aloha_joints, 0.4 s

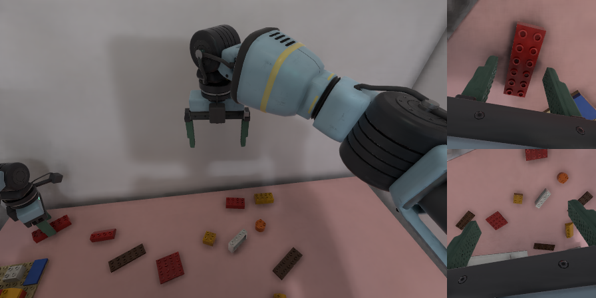R joints 115 0 -79 51 -94 101 -129, 594 -4 313, 0 0 -100, 0 -100 0, 110. L joints 100 47 -113 47 107 -61 -53, 563 515 34, 0 0 -100, -77 -64 0, 58. Torso joints 448. Base. Camera 175 -3 633, 77 -3 -63, -3 -100 0
[1.742, 0.817, -1.979, 0.824, 1.864, -1.065, -0.917, 0.52, 2.004, -0.006, -1.382, 0.890, -1.644, 1.755, -2.247, 1.00, 0.448, 0.000, 0.000, 0.000]

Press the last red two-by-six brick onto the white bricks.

[1.707, 0.796, -1.966, 0.783, 1.871, -1.050, -0.936, 0.52, 2.003, -0.006, -1.382, 0.889, -1.644, 1.755, -2.248, 1.00, 0.448, 0.000, 0.000, 0.000]
